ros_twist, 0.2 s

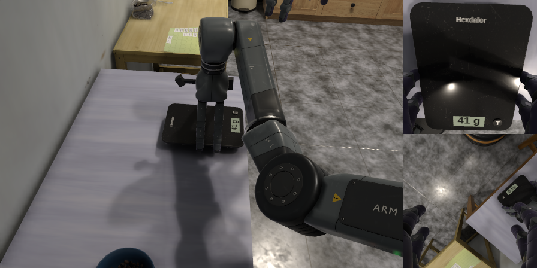R 731 -183 319, 0 0 -100, 0 100 0, 151, tips 22 -87 176, 22 87 176, -22 87 176, -22 -87 176. L 763 78 33, 0 0 -100, 70 -71 0, 151, tips 22 91 173, 22 -92 173, -22 -92 173, -22 92 173. Camera 235 604 662, 54 -51 -67, -66 -75 3

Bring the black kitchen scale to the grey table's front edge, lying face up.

right_twist: {linear: {x: 0.000, y: 0.000, z: 0.000}, angular: {x: 0.00, y: 0.00, z: 0.00}}
right_gripper: {position: 0.151}
right_thumb: {thumb_x: 0.000, thumb_y: 0.000, thumb_z: 0.000}
right_index: {index_x: 0.000, index_y: 0.000, index_z: 0.000}
right_middle: {middle_x: 0.000, middle_y: 0.000, middle_z: 0.000}
right_ring: {ring_x: 0.000, ring_y: 0.000, ring_z: 0.000}
left_twist: {linear: {x: -0.004, y: -0.057, z: -0.042}, angular: {x: 0.00, y: 0.00, z: 0.00}}
left_gripper: {position: 0.149}
left_thumb: {thumb_x: 0.000, thumb_y: 0.000, thumb_z: 0.000}
left_index: {index_x: 0.000, index_y: 0.000, index_z: 0.000}
left_middle: {middle_x: 0.000, middle_y: 0.000, middle_z: 0.000}
left_ring: {ring_x: 0.000, ring_y: 0.000, ring_z: 0.000}
